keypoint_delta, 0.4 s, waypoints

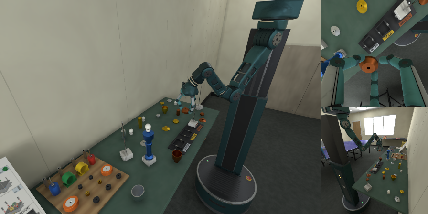R 162 427 786, 0 100 0, 96 0 -27, 44, tips 0 -35 152, 19 11 149, -29 17 152. Base. Camera 697, 0 47 88, 100 -1 0

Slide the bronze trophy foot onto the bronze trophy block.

R500500500514500496486500504t500508498i501500499m513494496 B385500497
